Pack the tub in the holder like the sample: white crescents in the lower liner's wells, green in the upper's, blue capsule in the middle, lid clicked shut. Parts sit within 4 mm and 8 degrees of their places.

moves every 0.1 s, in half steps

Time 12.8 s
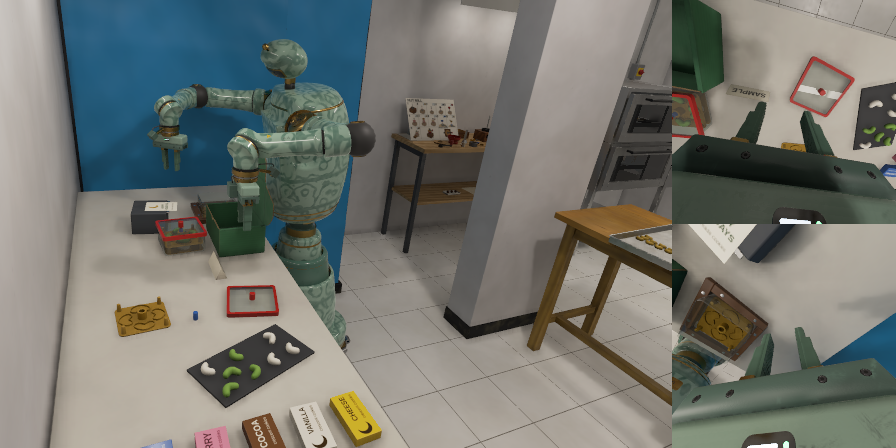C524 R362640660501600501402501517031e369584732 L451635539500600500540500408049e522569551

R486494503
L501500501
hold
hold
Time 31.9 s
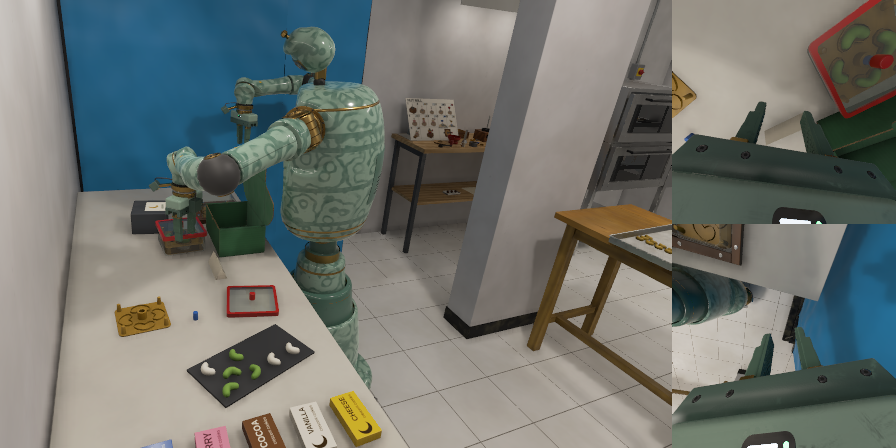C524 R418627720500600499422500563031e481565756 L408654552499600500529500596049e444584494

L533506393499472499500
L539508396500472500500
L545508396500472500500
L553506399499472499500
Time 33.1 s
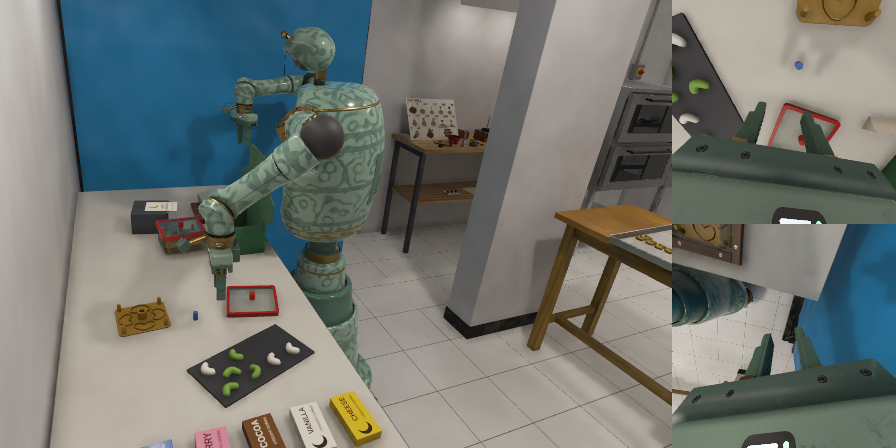C524 R418627720500600500422500563031e481565756 L445659494500600500468499595049e498555487

L589506430499472499500e557476522
L594506437500472500500e558478523
L598506444500472500500e554482524
L598504447499472499500e553488526
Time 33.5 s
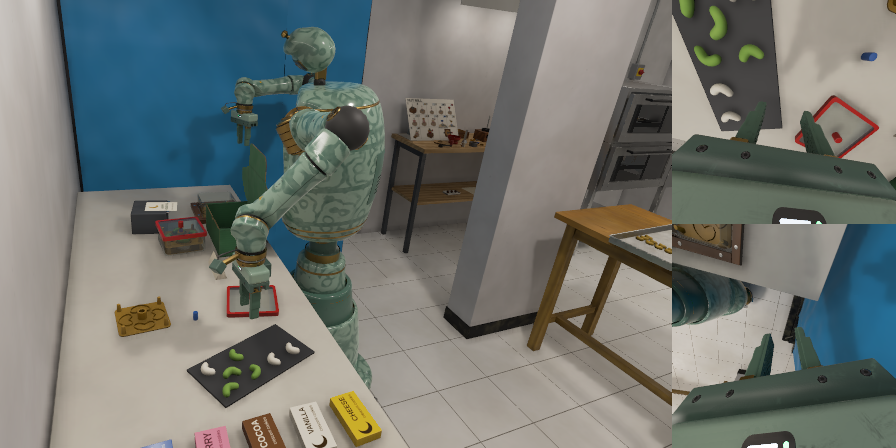C524 R418627720500600500422500563031e481565756 L465661480500600500448500585049e511551492

L599506449499472499500e553496526
L598512456500472500500e553504526
L594518463500474500500
L572528475500478500500
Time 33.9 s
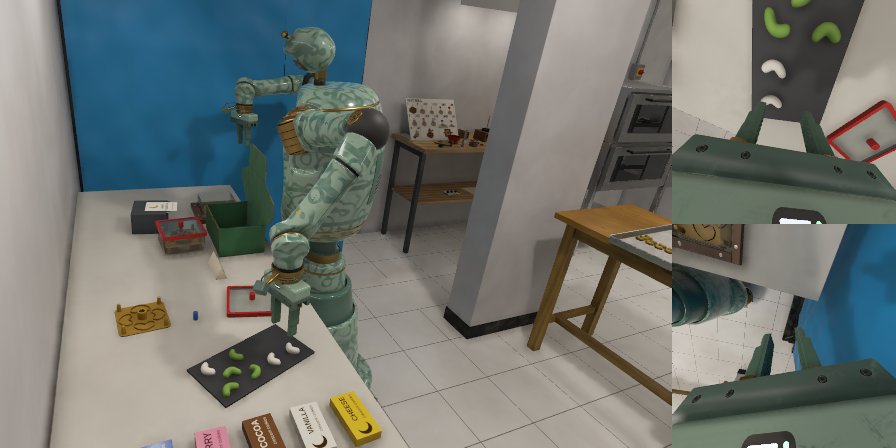C524 R418627720500600500422500563031e481565756 L488664469500600500430500571049e522552497

L545534485500484500500
L520522491499492499500
L506506497
hold
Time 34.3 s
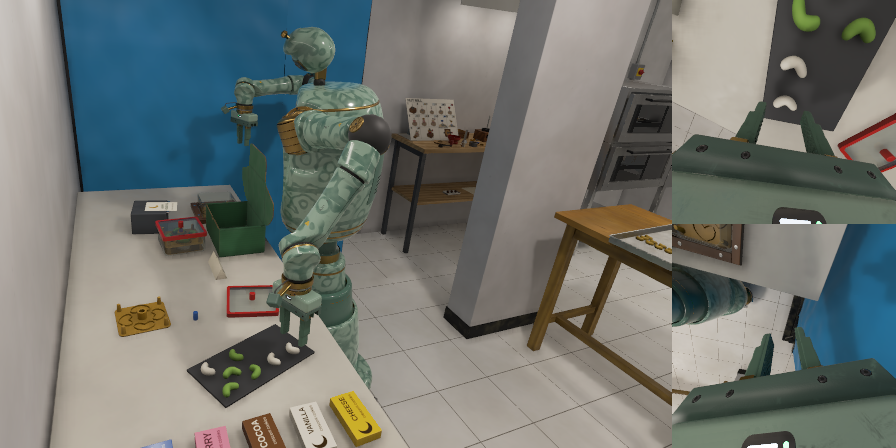C524 R418627720500600500422500563031e481565756 L492668468500600500426500567049e524555497

L500500500500500500500
L500500500
L500502500
L499516501501498501500
L496530501
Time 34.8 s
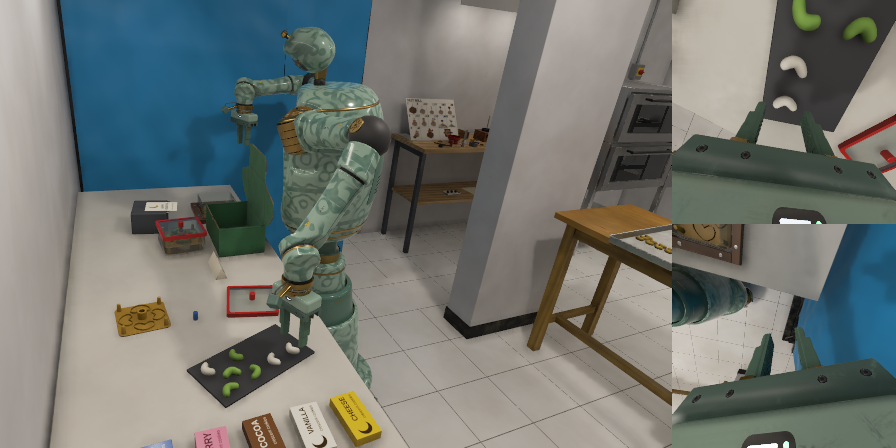C524 R418627720500600500422500563031e481565755 L492670468500600500425500567049e523556497

L497532500
L500526500500500500497
L500516500
L501508501500500500497
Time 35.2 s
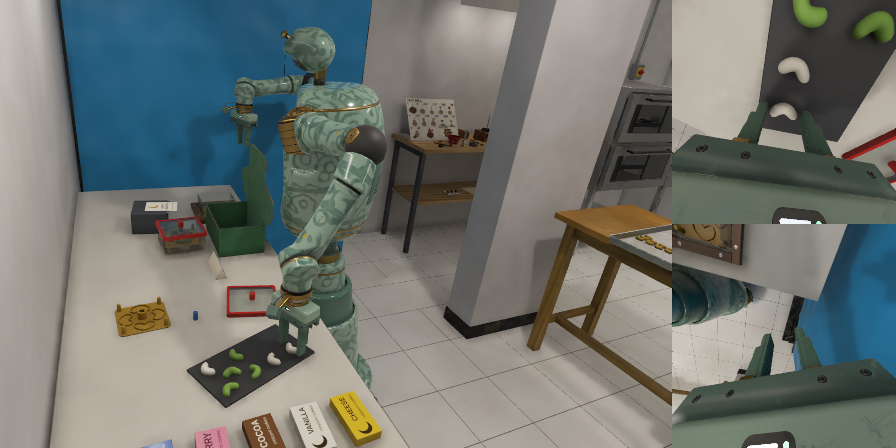C524 R418627720500600500422500563031e481565755 L491676468499600501425499566046e522560495

L500504500
L500500500500500500497
hold
L501500501500500500497
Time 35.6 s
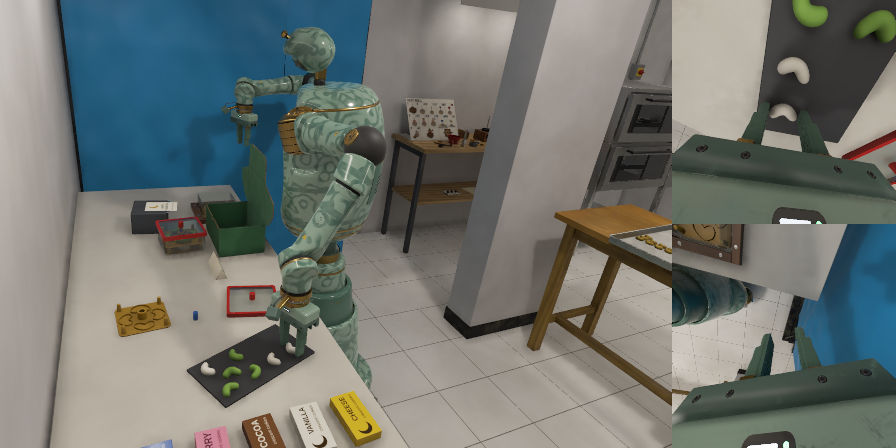C524 R418627720500600500422500563031e481565756 L491676468499600501425499566040e522560495

L500500500
hold
L500494500
L496466501
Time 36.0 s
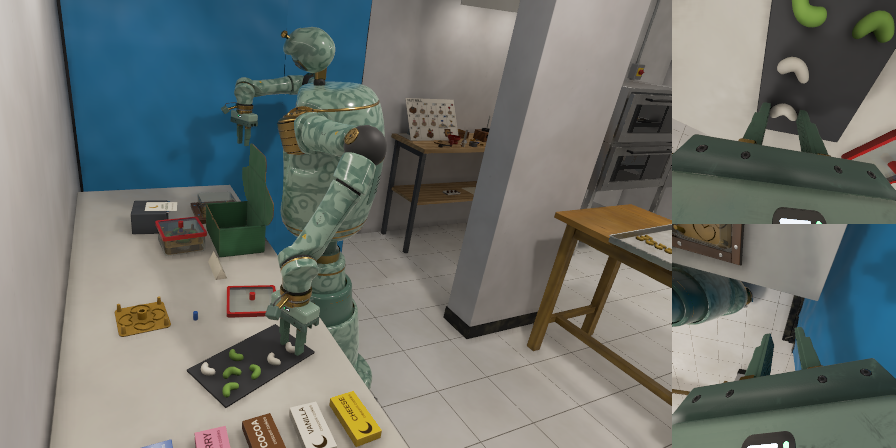C524 R418627720500600500422500563031e481565756 L491675468499600501425499566038e522560495

L487436504500502500500
L466420515500506500500
L444418524500510500500
L423436534500512500500e476456502
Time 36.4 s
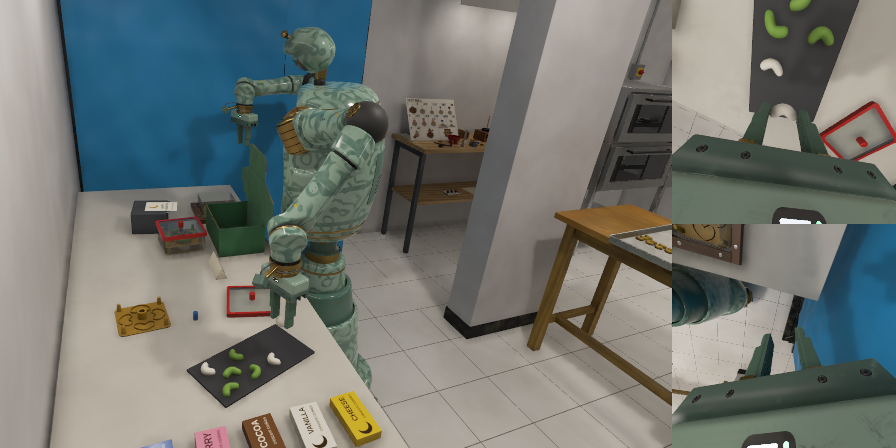C524 R418627720500600500422500563031e481565755 L482658472500600500429500570038e521548498

L409456543500512500500e463472489
L402476550501510501500e449486478
L403490554501510501500e442498474
L405496558500512500500e440508473
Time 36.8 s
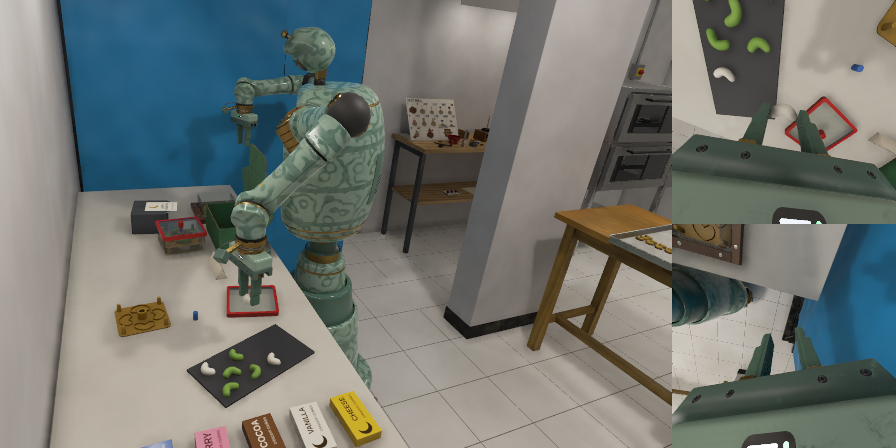C524 R418627720500600500422500563031e481565755 L462654483500600500435500576038e511544494

L405498561500512500500e440516473
L409498565501510501500e439520474
L415498571501510501500e440526476
L418498574500510500500e436532477
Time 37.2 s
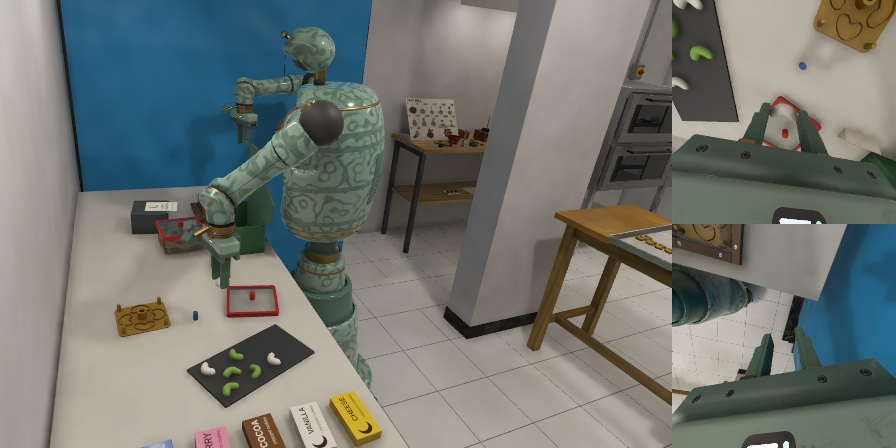C524 R418627720500600500422500563031e481565756 L445653496500600501441499580038e497548488

L417496575499512501500e432540479
L421496577500512503500e433546483
L424498579501510501500
L428498583500510500500
